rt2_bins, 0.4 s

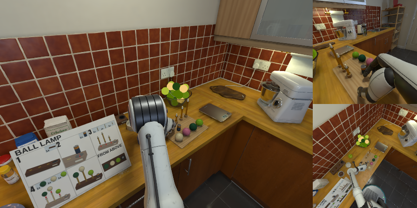R 539 -491 963, 28 -59 -76, -90 -44 0, 24, tips 21 35 176, 21 98 178, 9 62 106, -14 57 94, -30 56 85. Base. Head -42 32. Camera 8 95 1631, 63 -57 -53, -67 -74 0

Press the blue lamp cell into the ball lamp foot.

0 113 123 146 140 136 147 211 128 128 128 128 128 128 128 128 128 128 128 128 128 128 128 128 128 128 128 128
